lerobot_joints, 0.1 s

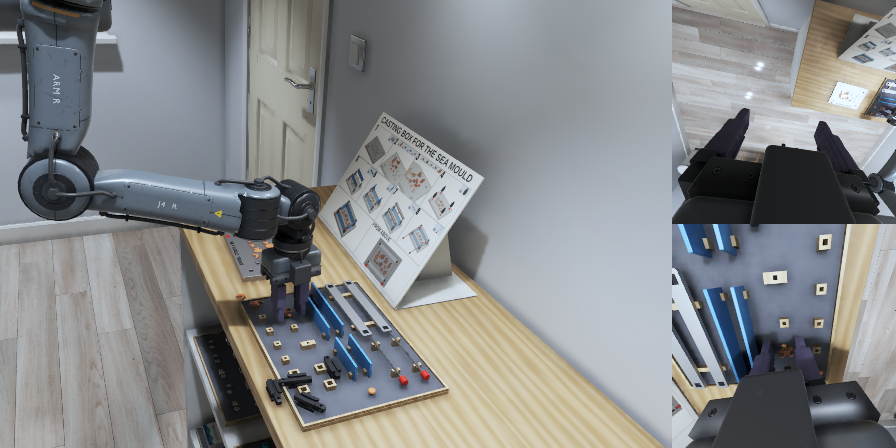R joints -14 0 12 99 -30 -84 102, 336 -287 31, 0 0 -100, -99 -11 0, 32. L joints 153 49 -142 106 -83 35 131, 440 374 555, 0 0 -100, 0 -100 0, 94. Torso joints 726. Base. Camera -6 -1152 665, 39 81 -44, 91 -40 8
{"right_j1.pos": -13.9, "right_j2.pos": 0.2, "right_j3.pos": 11.8, "right_j4.pos": 98.7, "right_j5.pos": -30.2, "right_j6.pos": -84.2, "right_j7.pos": 102.2, "right_grip.pos": 34, "left_j1.pos": 153.2, "left_j2.pos": 49.1, "left_j3.pos": -142.0, "left_j4.pos": 106.1, "left_j5.pos": -82.7, "left_j6.pos": 35.3, "left_j7.pos": 131.2, "left_grip.pos": 100, "t1.pos": 726.0, "forward.pos": 0.0, "left.pos": 0.0, "turn_left.pos": 0.0}

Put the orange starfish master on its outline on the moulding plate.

{"right_j1.pos": -13.9, "right_j2.pos": 0.2, "right_j3.pos": 11.7, "right_j4.pos": 98.7, "right_j5.pos": -30.1, "right_j6.pos": -84.2, "right_j7.pos": 102.3, "right_grip.pos": 31, "left_j1.pos": 153.2, "left_j2.pos": 49.1, "left_j3.pos": -142.0, "left_j4.pos": 106.1, "left_j5.pos": -82.7, "left_j6.pos": 35.3, "left_j7.pos": 131.2, "left_grip.pos": 100, "t1.pos": 726.0, "forward.pos": 0.0, "left.pos": 0.0, "turn_left.pos": 0.0}
